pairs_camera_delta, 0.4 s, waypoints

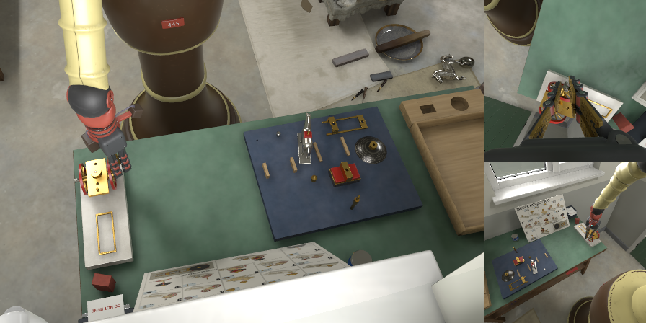R -303 9 1152, -4 48 88, 63 69 -35, 17. Camera 1126, 4 -48 -88

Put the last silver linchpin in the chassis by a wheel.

position x=+5 y=-12 z=-20 rotation rx=+0.1 ry=+0.0 rz=+0.0 grip=+7
